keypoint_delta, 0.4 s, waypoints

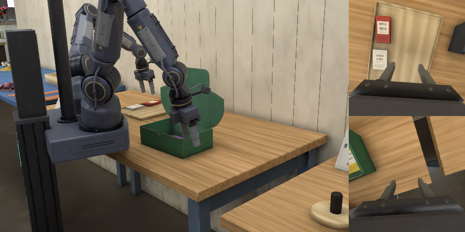R 38 404 1169, 19 98 9, 43 0 -90, 60. L -159 412 2017, 14 98 14, 72 0 -69, 63. Base. Camera 531, -1 27 96, 100 4 0

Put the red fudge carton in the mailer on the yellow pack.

R500500501 L512524650502500504499500501 B500500500
